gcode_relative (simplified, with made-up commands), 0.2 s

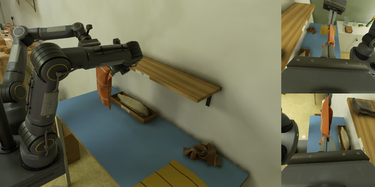R 458 -142 394, 13 75 -64, 98 -1 20, 7. L 465 22 411, 0 -88 -47, -100 0 0, 2. Base. Camera -74 -911 784, 60 64 -48, 75 -66 6

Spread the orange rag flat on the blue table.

T1 G91 G1 X-0.1 Y-0.5 Z0.0 A0.0 B0.0 C0.0 S11.0
T2 G91 G1 X0.0 Y0.0 Z0.0 A0.0 B0.0 C0.0 S0.0
